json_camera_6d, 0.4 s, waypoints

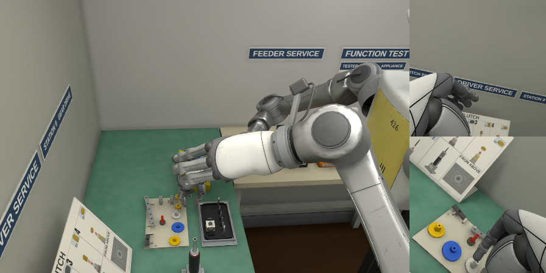R -51 236 1221, -7 83 56, -97 7 -23, 11, tips 15 31 134, 16 69 135, 7 47 80, -11 44 71. L 10 36 625, -35 17 92, 91 -18 38, 104, tips 9 10 133, 25 -112 135, 7 -113 135, -11 -113 131. Camera 1776, 4 -82 -56
{"right": {"position": [-0.051, 0.236, 1.221], "rotation": [0.225, 0.555, -0.801, -0.972, 0.068, -0.226], "gripper": 0.011, "thumb": [0.015, 0.031, 0.134], "index": [0.016, 0.069, 0.135], "middle": [0.007, 0.047, 0.080], "ring": [-0.011, 0.044, 0.071]}, "left": {"position": [0.010, 0.036, 0.625], "rotation": [-0.227, -0.970, 0.088, 0.908, -0.178, 0.378], "gripper": 0.104, "thumb": [0.009, 0.010, 0.133], "index": [0.025, -0.112, 0.135], "middle": [0.007, -0.113, 0.135], "ring": [-0.011, -0.113, 0.131]}}

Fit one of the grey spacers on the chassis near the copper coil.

{"right": {"position": [-0.162, 0.206, 1.287], "rotation": [0.426, 0.525, -0.737, -0.901, 0.172, -0.399], "gripper": 0.011, "thumb": [0.015, 0.031, 0.134], "index": [0.016, 0.070, 0.136], "middle": [0.007, 0.047, 0.080], "ring": [-0.011, 0.044, 0.072]}, "left": {"position": [0.010, 0.036, 0.625], "rotation": [-0.226, -0.970, 0.088, 0.908, -0.177, 0.379], "gripper": 0.104, "thumb": [0.009, 0.010, 0.133], "index": [0.025, -0.112, 0.135], "middle": [0.007, -0.113, 0.135], "ring": [-0.011, -0.113, 0.131]}}
